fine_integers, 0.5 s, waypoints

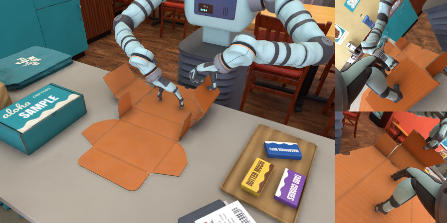R 477 -6 814, -12 3 -99, -1 100 3, 81, tips 13 -5 103, 18 89 104, 3 90 105. L 478 114 919, 1 -13 -99, -1 99 -13, 27, tips 14 -11 91, 13 -65 92, 5 -37 64. Base. Camera 1192 371 1373, -70 -38 -60, -48 87 1
47664,-555,81423,247,-30251,-438,8060,1334,-505,10313,1755,8902,10422,336,8969,10510,47844,11421,91921,-159,31271,-1969,2736,1386,-1146,9110,1317,-6538,9158,533,-3746,6355,0,0,0

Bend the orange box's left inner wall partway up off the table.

47630,-669,80367,237,-30134,48,8060,1317,-606,10339,1753,8916,10373,130,9085,10636,47979,15864,96927,-163,31310,-1409,2309,1284,-1476,9000,1284,-6519,9149,538,-3604,6210,4,-6,-2
